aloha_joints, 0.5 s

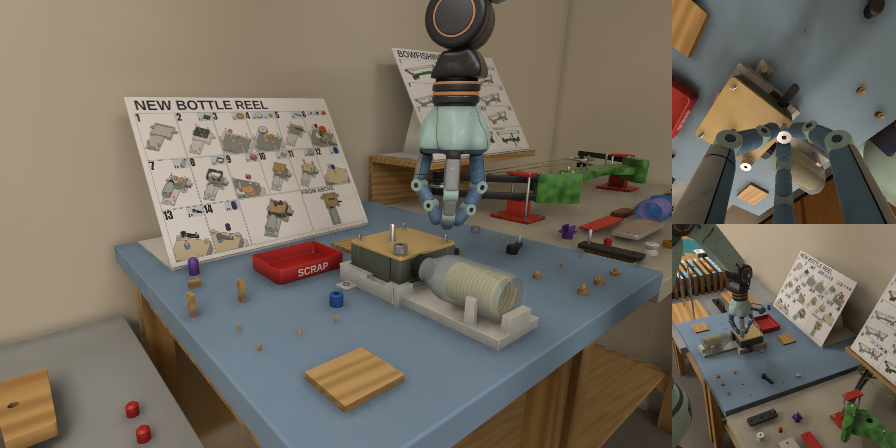R joints -22 10 124 -4 38 -166, 344 141 96, 1 1 -100, -98 -19 -1, 13, tips 0 -15 147, 13 8 146, -12 6 146. Torso joints 283. Base. Camera -22 610 243, 77 -58 -26, -60 -80 -1
[-0.378, 0.181, 2.170, -0.073, 0.663, -2.902, 0.09, 0.000, -0.015, 0.147, 0.013, 0.008, 0.146, -0.012, 0.006, 0.146, 0.283, 0.000, 0.000, 0.000]

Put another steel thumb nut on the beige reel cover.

[-0.383, 0.208, 2.180, -0.077, 0.628, -2.890, 0.00, 0.000, -0.010, 0.145, 0.009, 0.005, 0.144, -0.008, 0.003, 0.144, 0.283, 0.000, 0.000, 0.000]
